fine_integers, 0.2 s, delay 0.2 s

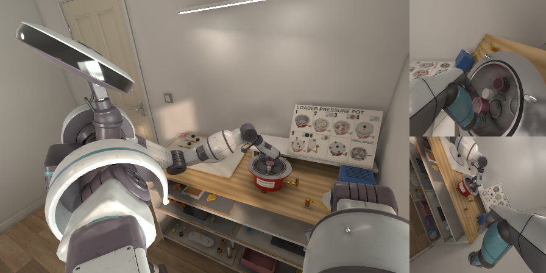R 545 -452 1138, 37 -27 -89, 58 81 -1, 34, tips 21 21 153, 21 96 155, 9 54 93. L 822 91 920, 30 20 -93, -54 84 1, 24, tips 21 -26 153, 23 -87 155, 9 -55 81. Base. Camera 76 -598 1640, 39 79 -46, 87 -49 -10
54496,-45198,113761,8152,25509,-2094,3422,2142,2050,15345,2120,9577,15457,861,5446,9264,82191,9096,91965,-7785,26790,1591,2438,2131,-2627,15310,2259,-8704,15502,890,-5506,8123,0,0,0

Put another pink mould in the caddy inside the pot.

54495,-45199,113767,8151,25507,-2095,3425,2141,2066,15344,2105,9578,15456,860,5462,9210,82113,9065,88056,-7779,26774,1573,938,2213,-3185,15225,2329,-8092,15408,891,-5500,8118,2,-8,1
